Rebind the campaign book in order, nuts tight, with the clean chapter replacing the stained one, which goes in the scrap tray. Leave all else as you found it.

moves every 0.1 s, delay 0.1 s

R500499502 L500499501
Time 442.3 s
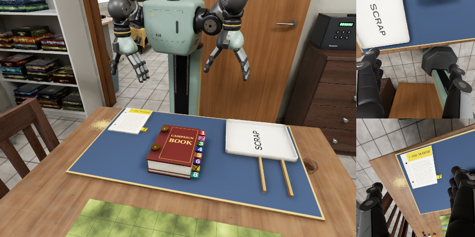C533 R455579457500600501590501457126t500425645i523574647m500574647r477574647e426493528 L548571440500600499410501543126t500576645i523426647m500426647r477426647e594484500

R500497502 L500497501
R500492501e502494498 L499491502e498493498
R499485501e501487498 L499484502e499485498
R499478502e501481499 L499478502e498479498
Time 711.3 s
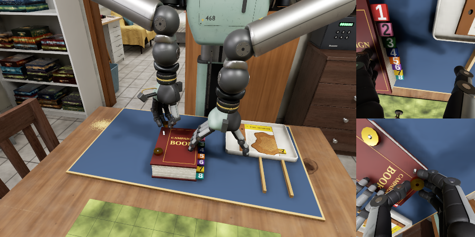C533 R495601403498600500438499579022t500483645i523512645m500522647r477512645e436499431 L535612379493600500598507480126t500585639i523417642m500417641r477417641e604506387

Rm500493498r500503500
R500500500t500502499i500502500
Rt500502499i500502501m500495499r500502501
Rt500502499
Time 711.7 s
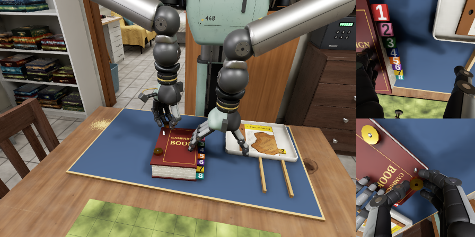C533 R496602403498600500438499579023t500481645i523515646m500521647r477515646e436499431 L534612379493600500598507480126t500585639i523417641m500417641r477417641e604506387

Rt500503499m500494499
Rr500499500 Li500511505
hold
Rm500495498
Rt500502500r500501500
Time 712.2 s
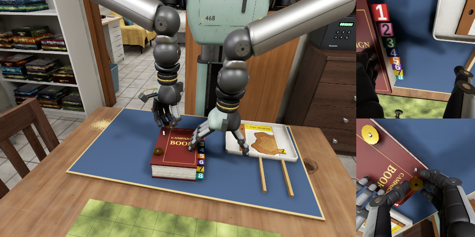C533 R496602403498600500438499579022t500480645i523516647m500521648r477516647e436499431 L534612379493600500598507480126t500585639i523417641m500417641r477417641e604506387

Rm500496499
R498501498t500502499 Lm500505503
R494503495
R492504494
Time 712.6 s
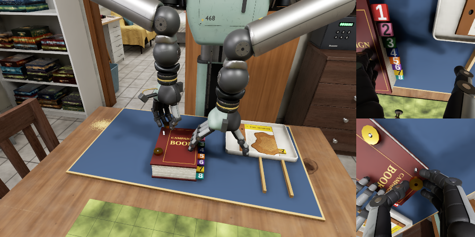C533 R495602402498600500438499579023t500480646i523516647m500521647r477516647e436499431 L535612379493600500598507480126t500585639i523417641m500417641r477417641e604506387

R493504495i500501500 Li500510506r500506504
R495504496t500503499i500500499r500499500
R498505498t500505498i500499499m500495498 Lm500506503
R500504500t500506498m500494498r500498499 Li500511505
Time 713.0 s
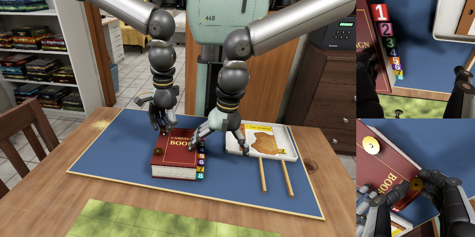C533 R492604400498600500438499579023t500480645i523516647m500521647r477517647e435500432 L535612379493600500598507480126t500585639i523417641m500417641r477417641e604506387

Rt500507498i500498500m500493498r500498499
Rt500508498i500497500m500492498r500497499
R499501500t500509497i500497499m500491497r500497499
Rt500508497m500490497
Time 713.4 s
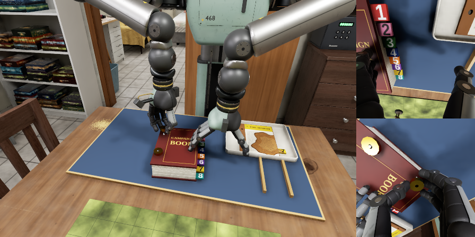C533 R492605400498600500438499579022t500482645i523514646m500521647r477514646e435501432 L535612379493600500598507480126t500585639i523417642m500417641r477417642e604506387

Rt500505499i500501500m500492498r500501500 Lr500507502
R500498500t500503499m500493498
Rt500502499i500502501r500502501 Li500511504
R499499500i500502501m500494499r500502501
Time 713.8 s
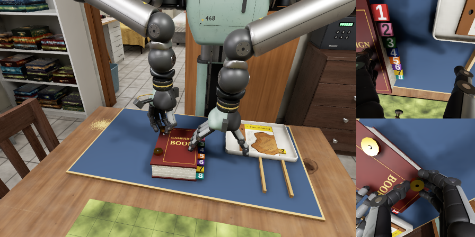C533 R492605400498600500438499579022t500482645i523514645m500521647r477514645e435501432 L535612379493600500598507480126t500585639i523417642m500417641r477417641e604506387

R499501500t500502500
R500504500t500503499m500493498 Lr500506503
hold
R500502500t500503499m500494498
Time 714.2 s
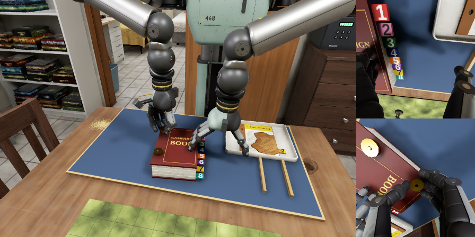C533 R492605400498600500438499579022t500481645i523515646m500521648r477515646e435501432 L534612379493600500598507480126t500585639i523418641m500417641r477418641e604506387

hold
Ri500501500m500495499 Li500510505r500506503
Rt500502499
Rt500501500m500497499 Lr500505503
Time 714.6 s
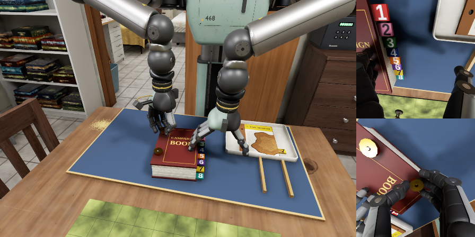C533 R492606400498600500438499579022t500481645i523515646m500521647r477515646e435502432 L534612379493600500598507480126t500585639i523417641m500417641r477417641e604506387

R500502501t500501500i500499500m500499500
R500503502502501501500t500499500i500499500m500501500
R499502503505501503500i500501500r500501500
R492500503505499504500t500499500i500502500m500502500r500502500 Lr500506503
